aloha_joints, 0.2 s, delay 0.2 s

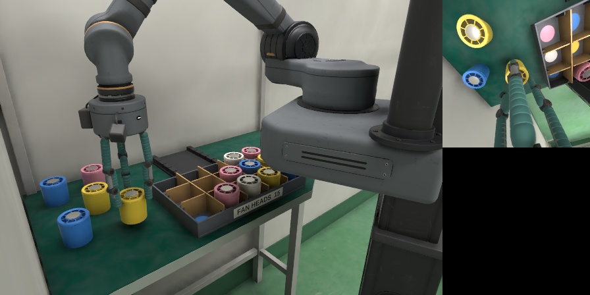R joints 32 -90 44 98 -12 44 49, 401 252 82, 0 0 -100, -3 -100 0, 56. Torso joints 781. Base. Camera -38 618 389, 48 -80 -36, -86 -51 -1
[0.554, -1.572, 0.766, 1.718, -0.205, 0.768, 0.850, 0.44, 0.781, 0.000, 0.000, 0.000]

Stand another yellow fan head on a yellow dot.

[0.665, -1.665, 0.580, 1.837, -0.222, 0.852, 0.801, 0.39, 0.780, 0.000, 0.000, 0.000]
